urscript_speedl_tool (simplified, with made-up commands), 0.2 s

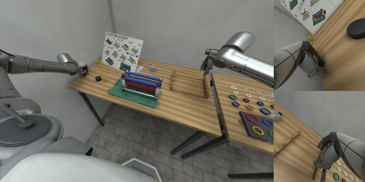R 432 361 507, 0 100 0, 35 0 94, 50, tips 13 18 134, 25 84 135, 6 84 135, -11 84 131. L -478 526 695, -27 96 11, -36 0 -93, 25, tips 14 -22 134, 16 -79 135, 7 -47 80, -11 -44 71. Base. Camera 542, 0 73 68, 100 0 0

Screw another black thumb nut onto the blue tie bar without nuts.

right: speedl(in_tool([0.000, 0.000, 0.000, 0.00, 0.00, 0.00]), a=5)
right: rq_move(133)
right: set_thumb([0.000, 0.000, 0.000])
right: set_index([0.000, 0.000, 0.000])
right: set_middle([0.000, 0.000, 0.000])
right: set_ring([0.000, 0.000, 0.000])
left: speedl(in_tool([0.000, 0.000, 0.000, -0.01, -0.02, -0.02]), a=5)
left: rq_move(204)
left: set_thumb([0.002, -0.014, 0.003])
left: set_index([0.000, 0.024, 0.000])
left: set_middle([0.000, 0.000, 0.000])
left: set_ring([0.000, 0.000, 0.000])
set_base([0.000, 0.000, 0.00])
